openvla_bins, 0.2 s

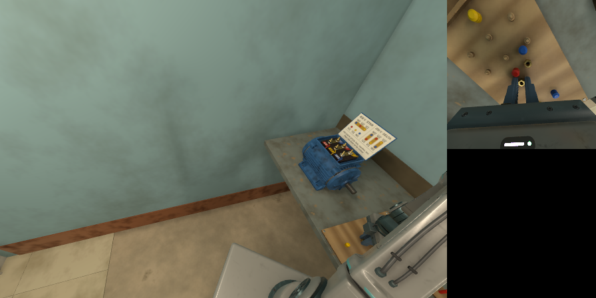R 548 354 676, 0 69 72, -31 69 -66, 12. Base. Camera 748, 0 -69 -73

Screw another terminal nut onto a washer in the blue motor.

128 127 127 128 128 128 1 128 128 128
